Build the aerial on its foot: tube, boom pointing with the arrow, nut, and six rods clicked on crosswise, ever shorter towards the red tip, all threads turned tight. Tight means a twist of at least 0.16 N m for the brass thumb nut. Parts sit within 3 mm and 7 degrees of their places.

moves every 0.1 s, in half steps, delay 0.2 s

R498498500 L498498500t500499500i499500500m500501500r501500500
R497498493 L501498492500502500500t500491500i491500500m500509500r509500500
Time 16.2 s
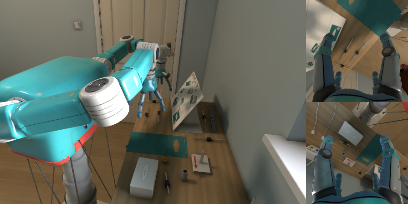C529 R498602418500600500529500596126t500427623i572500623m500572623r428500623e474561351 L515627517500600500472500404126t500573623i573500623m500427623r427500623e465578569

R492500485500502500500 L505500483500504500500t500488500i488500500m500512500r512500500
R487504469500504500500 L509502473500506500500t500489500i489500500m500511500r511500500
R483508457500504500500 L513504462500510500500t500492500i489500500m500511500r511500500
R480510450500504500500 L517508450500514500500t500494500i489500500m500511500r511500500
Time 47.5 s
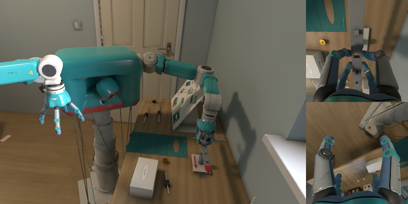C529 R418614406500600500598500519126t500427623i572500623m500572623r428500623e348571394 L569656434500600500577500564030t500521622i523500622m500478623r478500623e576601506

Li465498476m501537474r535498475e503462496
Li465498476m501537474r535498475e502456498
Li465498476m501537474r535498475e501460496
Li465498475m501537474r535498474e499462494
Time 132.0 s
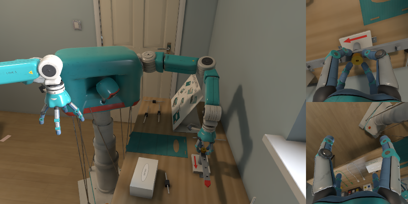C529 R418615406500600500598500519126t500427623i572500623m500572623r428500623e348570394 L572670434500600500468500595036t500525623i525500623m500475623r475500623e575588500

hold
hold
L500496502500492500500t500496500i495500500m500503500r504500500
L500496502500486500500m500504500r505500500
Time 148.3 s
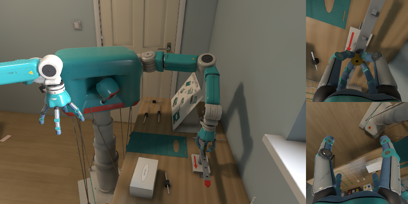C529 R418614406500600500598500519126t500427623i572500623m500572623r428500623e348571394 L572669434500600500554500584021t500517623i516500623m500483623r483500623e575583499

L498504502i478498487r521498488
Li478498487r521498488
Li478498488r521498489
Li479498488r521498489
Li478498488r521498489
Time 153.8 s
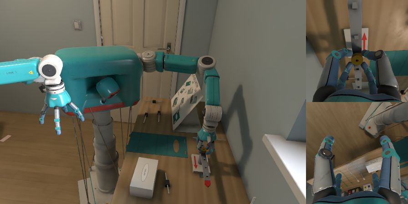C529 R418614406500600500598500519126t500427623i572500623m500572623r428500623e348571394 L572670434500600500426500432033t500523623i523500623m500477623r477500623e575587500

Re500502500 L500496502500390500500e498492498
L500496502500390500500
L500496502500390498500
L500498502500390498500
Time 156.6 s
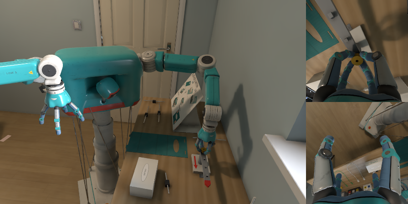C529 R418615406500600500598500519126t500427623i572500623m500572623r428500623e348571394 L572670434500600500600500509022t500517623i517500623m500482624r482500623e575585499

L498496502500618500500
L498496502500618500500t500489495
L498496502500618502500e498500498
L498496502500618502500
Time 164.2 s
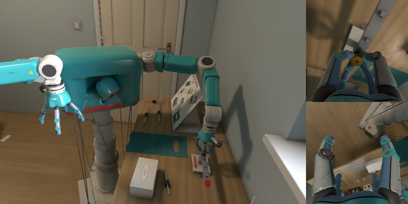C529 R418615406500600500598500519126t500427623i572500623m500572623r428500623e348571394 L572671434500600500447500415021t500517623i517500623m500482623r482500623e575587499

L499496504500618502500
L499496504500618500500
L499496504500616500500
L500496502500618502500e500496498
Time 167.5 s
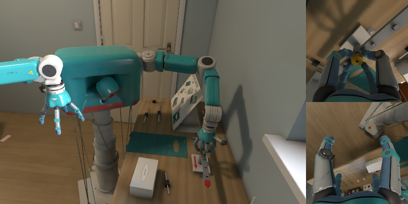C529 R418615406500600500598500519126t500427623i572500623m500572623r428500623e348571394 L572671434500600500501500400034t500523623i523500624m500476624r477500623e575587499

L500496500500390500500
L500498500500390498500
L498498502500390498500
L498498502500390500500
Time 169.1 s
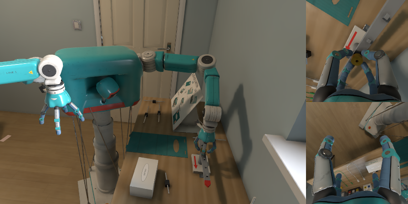C529 R418614406500600500598500519126t500427623i572500623m500572623r428500623e348570394 L572671434500600500534500594034t500523623i523500624m500476624r477500623e575585498

L500496502500510500500t500494500i494500500r505500500e498492498
L500496500500526500500t500494500i494500499m500507499r505500500
L498498500500560500500t500494500i493500499m500502499r505500500
L500498502500590502500t500499499i498500499r505500500
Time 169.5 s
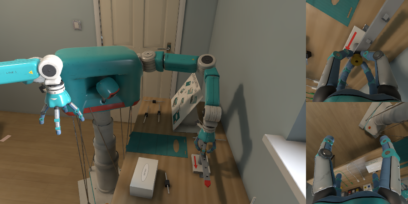C529 R418614406500600500598500519126t500427623i572500623m500572623r428500623e348570394 L572671434500600500537500593027t500520623i520500624m500480624r479500623e574584498

L500498502500606502500t500497498i496500498m500505498r503500498
L500498502500610500500t500493496i491500495m500511495r509500495
L500498502500608500500t500491496i488500494m500513494r511500494
L500498502500608500500m500512495
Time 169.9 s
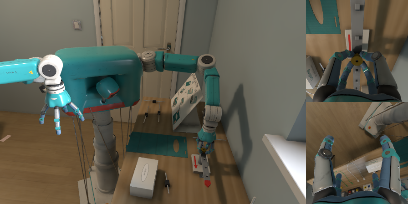C529 R418614406500600500598500519126t500427623i572500623m500572623r428500623e348570394 L572671434500600500584500555024t500518623i518500624m500481623r481500624e575585498

L500498502500610502500i489500495
L498496502500610502500e498498498
L498496502498610500500
L498498502498610500500
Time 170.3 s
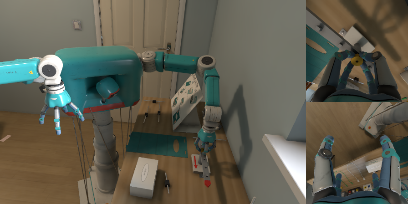C529 R418614406500600500598500519126t500427623i572500623m500572623r428500623e348570394 L572671434500600500597500476021t500517623i517500623m500482623r482500623e575586499

L498498502500610502500
L498498502500608502500m500512495r511500495
L498498502500608500500t500490496i487500494m500513494r513500494
L498496502500610500500t500489495i486500493m500515493r514500493
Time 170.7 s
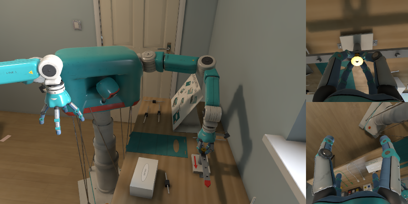C529 R418614406500600500598500519126t500427623i572500623m500572623r428500623e348570394 L572671434500600500547500412021t500517623i517500623m500483623r482500623e575586499

L500498502500610500500i485500493m500516493r515500493e502500498
L499498504500610502500
L499496504500610502500
L500498502500610500500t500490495i486500494m500514493r513500494
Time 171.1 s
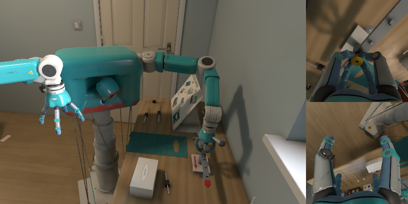C529 R418615406500600500598500519126t500427623i572500623m500572623r428500623e348570394 L572671434500600500467500406021t500517623i517500623m500483623r482500623e575587499

L500498502500610500500t500489495i485500493m500515492r514500493
L499498504500610500500t500491496i487500494m500513494r512500494e500498498
L499498504500608502500t500492496i489500495m500511495r510500495
L500498502500608502500m500512495r511500495
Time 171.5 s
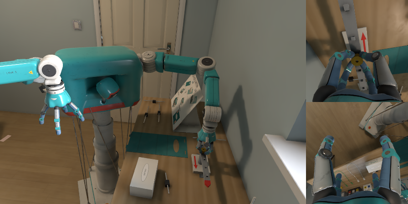C529 R418614406500600500598500519126t500427623i572500623m500572623r428500623e348570394 L572671434500600500408500461021t500517623i517500623m500483623r482500623e575588499

L500498502500610500500t500491496i487500494m500514494r512500494
L500498502500610500500i489500495m500512495r511500495
L500498502500610502500t500492496m500511495r510500495
L500498502500610502500e500498500
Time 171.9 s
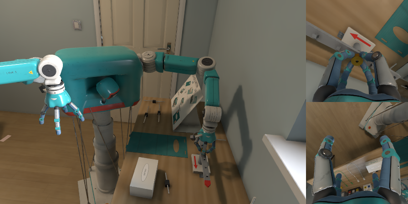C529 R418614406500600500598500519126t500427623i572500623m500572623r428500623e348570394 L572671434500600500409500541021t500517623i517500623m500483623r482500623e575588500

L500498502500610500500
L500498502500602500500
L500498502500562500500
L500498502500522500500
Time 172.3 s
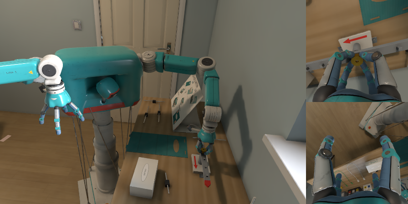C529 R418614406500600500598500519126t500427623i572500623m500572623r428500623e348570394 L572671434500600500469500595021t500517623i517500623m500482623r482500623e575588500

hold
hold
L500498502500494500500t500494498i492500497m500509497r508500497
L500498502500482500500t500498499i497500499m500503499r503500499
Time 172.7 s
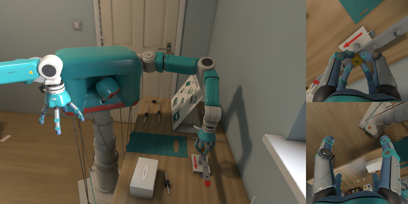C529 R418615406500600500598500519126t500427623i572500623m500572623r428500623e348570394 L572671434500600500497500600021t500517623i517500623m500482623r482500623e575589500

L500498502500444500500t500501500i501500500m500499500r499500500
L500498502500406500500t500502500i502500500m500498500r498500500
L500498502500390498500t500503500i503500500m500497500r497500500e500494498
L500498502500386498500t500504500i504500500m500497500r496500500
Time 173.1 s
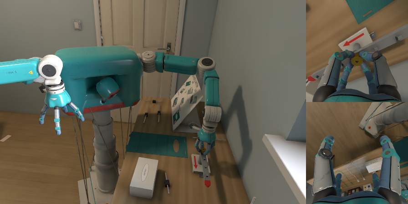C529 R418614406500600500598500519126t500427623i572500623m500572623r428500623e348570394 L572671434500600500477500597023t500518623i518500623m500481624r481500623e575589500

L500496500500386500500m500497500
L500496500500386500500i503500500r499500500
L500496502500386498500
L500496500500386498500t500501500i501500500m500500499e499496496
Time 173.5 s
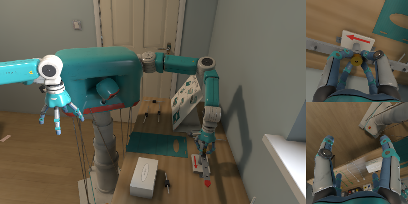C529 R418614406500600500598500519126t500427623i572500623m500572623r428500623e348571394 L572671434500600500412500547031t500522623i522500624m500478624r478500623e575588500

L500496500500388500500
L498498502498388500500r499500500
L500500502500386498500
L500496502500386498500e499494494
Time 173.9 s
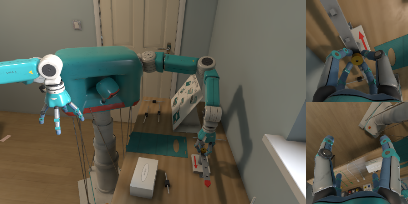C529 R418614406500600500598500519126t500427623i572500623m500572623r428500623e348570394 L572671434500600500407500463033t500523623i523500624m500477623r478500623e575587499

L498496500500386500500
L500496500500386500500
L500500502500386498500
L500498502500386498500
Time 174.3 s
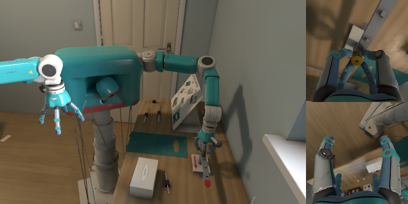C529 R418614406500600500598500519126t500427623i572500623m500572623r428500623e348570394 L572671434500600500467500405033t500523623i523500624m500477623r477500623e575587499

Re500502500 L500496502500388500500e498494498
L500496502500386500500
L500496502500386498500
L500498502500386498500
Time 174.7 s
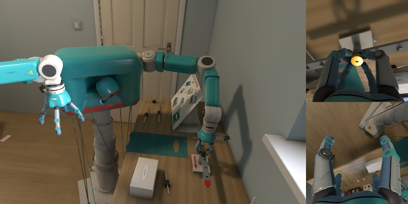C529 R418615406500600500598500519126t500427623i572500623m500572623r428500623e348570394 L572671434500600500550500413033t500523623i523500624m500477623r477500623e575586499

L500498502500386500500
L498498502500394500500e498494498
L500496502500434500500
L498496500500478500500
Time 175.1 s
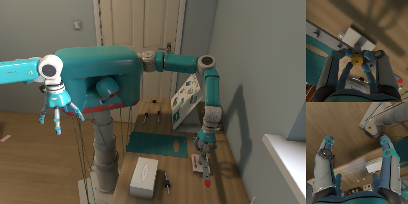C529 R418614406500600500598500519126t500427623i572500623m500572623r428500623e348570394 L572671434500600500598500482033t500523623i523500624m500477623r477500623e575586499

hold
L500498502500500500500
L500498502500502500500t500495500i495500500m500504500r504500500
L500496502500510500500t500494500i494500500r505500500
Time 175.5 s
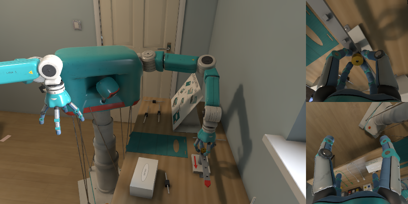C529 R418615406500600500598500519126t500427623i572500623m500572623r428500623e348570394 L572671434500600500599500511033t500523623i523500624m500477623r477500623e575585498

L500496502500524500500i494500499m500504500
L500498502500554500500t500496500i494500499m500505500r505500500
L500498500500582500500t500498499i498500499m500501499r501500499
L500498500500596500500t500494497i493500497m500506497r507500497
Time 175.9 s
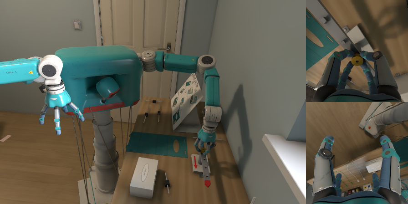C529 R418614406500600500598500519126t500427623i572500623m500572623r428500623e348570394 L572671434500600500600500503026t500519624i519500624m500480623r480500623e575585499

L498498502500598502500t500491495i487500494m500512494r512500494
L498496502500598502500t500489495i484500492m500515493r515500493
L498496502498598502500t500489495
Re500502500 L498496502498598500500i486500493m500513494e500496500
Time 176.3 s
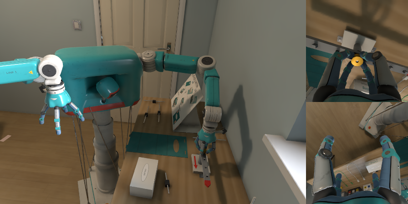C529 R418614406500600500598500519126t500427623i572500623m500572623r428500623e348570394 L572671434500600501580500440023t500518623i517500623m500481622r481500623e575586499

L498496502500598500500
L498496502500598500500
L498496502500596502500
L498496502500580502500
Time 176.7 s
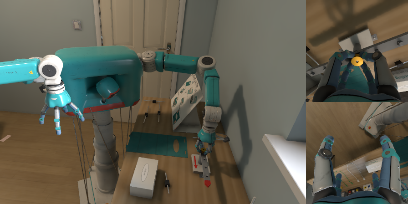C529 R418615406500600500598500519126t500427623i572500623m500572623r428500623e348570394 L572671434500600500518500402022t500517623i517500623m500482622r482500623e575586499

L497496504500562500500
L497496504500554500500
L497496504500554500500
L499496504500552500500
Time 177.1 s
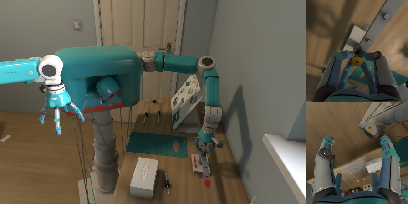C529 R418614406500600500598500519126t500427623i572500623m500572623r428500623e348570394 L572671434500600500458500409022t500517623i517500623m500482622r482500622e575587499

L499496504500552500500
L499496504500554500500
L499496504500552502500e500496498
L499496504500552502500
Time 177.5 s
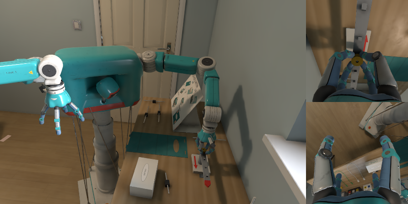C529 R418615406500600500598500519126t500427623i572500623m500572623r428500623e348570394 L572671434500600500426500433022t500517623i517500623m500482622r482500622e575588499

L499496504500552500500
L499496504500554500500
L499496504500554500500
L499496504500552500500
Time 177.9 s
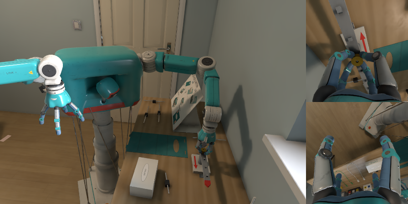C529 R418615406500600500598500519126t500427623i572500623m500572623r428500623e348570394 L572671434500600500405500467022t500517623i517500623m500482622r482500623e575587500

L499496504500552500500
L499496504500554500500
L499496504500554500500
L499496504500552500500
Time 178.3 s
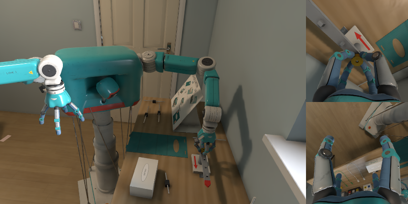C529 R418614406500600500598500519126t500427623i572500623m500572623r428500623e348570394 L572671434500600500400500508022t500517623i517500623m500482622r482500622e575588500

L500496502500496500500
hold
hold
hold
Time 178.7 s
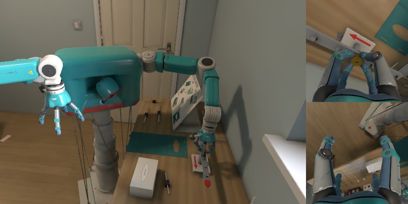C529 R418614406500600500598500519126t500427623i572500623m500572623r428500623e348570394 L572671434500600500405500530023t500517623i517500623m500481623r481500623e575589500

hold
L502494502500508500500
L504490503500518500500t500487493i481500490m500520490r519500490
L504490503500522500500t500486493i479500489m500521489r520500490
L504490501500520498500t500486492r520500489
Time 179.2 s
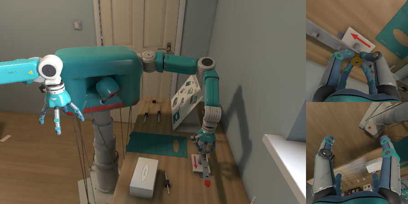C529 R418615406500600500598500519126t500427623i572500623m500572623r428500623e348570394 L572671434500600500404500528023t500517623i517500623m500481623r481500623e575589500

L502490500498512498500i479500488
hold
L502490500500502500500
hold
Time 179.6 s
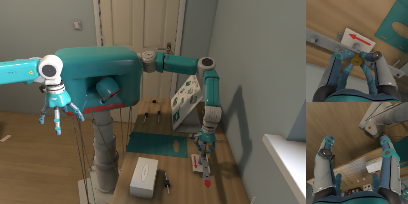C529 R418615406500600500598500519126t500427623i572500623m500572623r428500623e348570394 L572671434500600500409500541022t500517623i517500623m500482622r482500622e575589500

hold
L502490502498512500500t500485492i478500487m500521488r520500489
L502490502498522500500t500484491i477500486m500522487r521500488
L502490500500516500500
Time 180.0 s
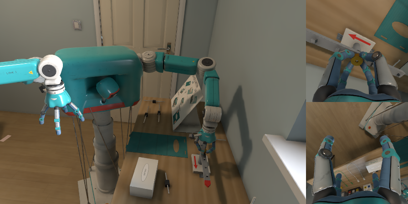C529 R418614406500600500598500519126t500427623i572500623m500572623r428500623e348570394 L572671434500600500409500541022t500517623i517500623m500482622r482500622e575589500

hold
hold
L502490502498510498500t500483490i475500485m500522487r521500487
L502490502498518500500m500523486r522500487
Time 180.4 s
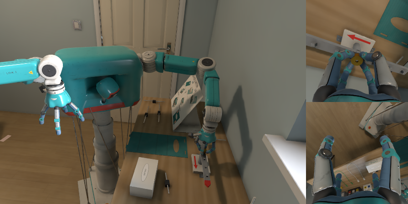C529 R418615406500600500598500519126t500427623i572500623m500572623r428500623e348570394 L572671434499600500413499550021t500517623i517500623m500483622r483500622e575589500

L502490502500514500500t500482490i474500484
Lm501523486
hold
hold
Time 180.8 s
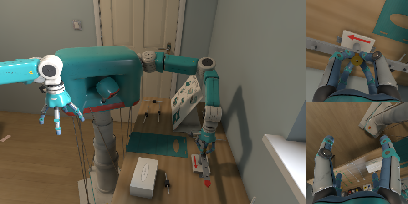C529 R418615406500600500598500519126t500427623i572500623m500572623r428500623e348570394 L572671434499600500417500556020t500517623i517500623m500483622r484500622e575589500

Lt500491495i486500493m500512494r512500494
Lt500500499i499500500m500501500r501500500
L500488502t500501500i501500500m500499500r499500500
L500488502t500502500i502500500m500497500r497500500
L500484500t500503500i503500499m500496500r496500500
L500480500t500508500i508500499m500492500r492500500
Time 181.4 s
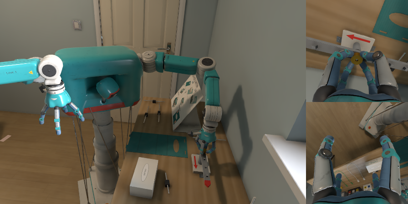C529 R418614406500600500598500519126t500427623i572500623m500572623r428500623e348570394 L572670434500600500418500557024t500519623i520500624m500481623r482500623e575589500

L498472502t500516500i516500500m500484501r484500501
L498464502t500513500i514500500m500487501
L500468502i509500500m500491500
L500478502m500496500
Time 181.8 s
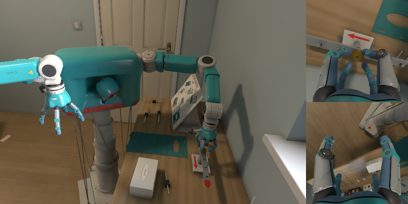C529 R418615406500600500598500519126t500427623i572500623m500572623r428500623e348570394 L572665434500600500418500557047t500531623i530500623m500471623r472500623e575587501

L500488500t500501500r498500500
hold
Lm500499500
hold
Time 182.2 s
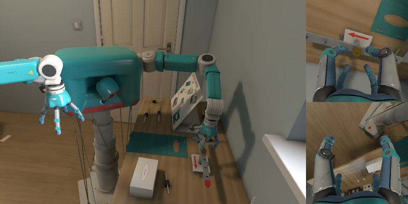C529 R418615406500600500598500519126t500427623i572500623m500572623r428500623e348570394 L573662434500600500418500557057t500535623i536500623m500465623r465500623e576585502

Lr499500500
Lt500506502i508500501m500494502r491500501
Lt500518503i526500501m500483503r475500502
Lt500526502i545500495m500471501r458500497
Lt500528499i551500484m500469498r452500487
Li536500485r463500484
Lt500512497i516500490
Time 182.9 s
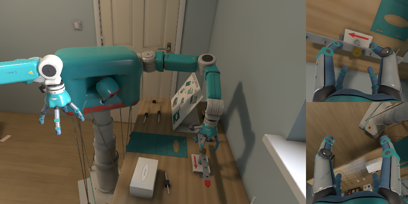C529 R418614406500600500598500519126t500427623i572500623m500572623r428500623e348570394 L572662434500600500418500557089t500552626i559500625m500449626r442500626e575585502

Li507500495r491500493
Li503500497r496500496
L498498502t500496500m500504500
L489500494t500487500m500511500
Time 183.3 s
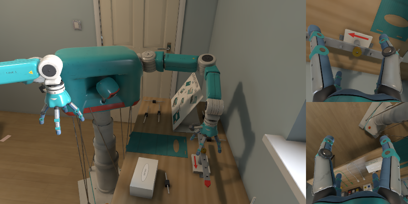C529 R418614406500600500598500519126t500427623i572500623m500572623r428500623e348570394 L572662434500600500418500557126t500572623i593500612m500428623r406500611e575585502

L474504484498496500500m500511500
L455510468498486500500t500490499m500510499
L436516457500476500500t500494499m500510499e483510444
L418522444500464500500t500495500m500511500
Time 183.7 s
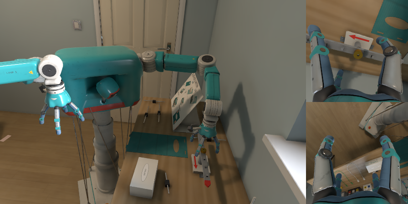C529 R418614406500600500598500519126t500427623i572500623m500572623r428500623e348570394 L570663432500600500417500556111t500562624i594500611m500437624r404500609e575585500

L407526436500454498500t500495500m500512500
L405532435500450498500t500494500m500512500
L407532436500450500500t500493500m500512500
L416532443498456500500t500492500m500512500
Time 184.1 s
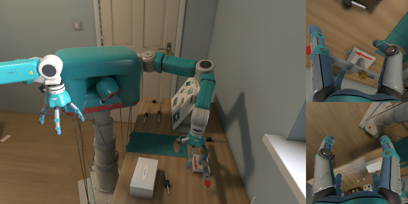C529 R418614406500600500598500519126t500427623i572500623m500572623r428500623e348571394 L553668420500600500406500533092t500555623i594500611m500450623r404500608e569589485

L429532452498462500500t500492500m500505500
L444534462498474500500t500492500m500505500
L458532473500486500500t500490500m500504500
L476526484500494500500t500498500i502500498m500505499
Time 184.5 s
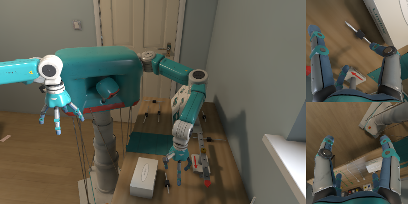C529 R418614406500600500598500519126t500427623i572500623m500572623r428500623e348570394 L535676406500600500400500500070t500545623i594500611m500462623r404500608e558597469

L491518494t500492498i501500499m500515496r501500502
L498508502t500498500i503500497m500501500r499500500
Lt500492499i502500498m500509498r502500502
L500498502t500499501m500494502r500500499
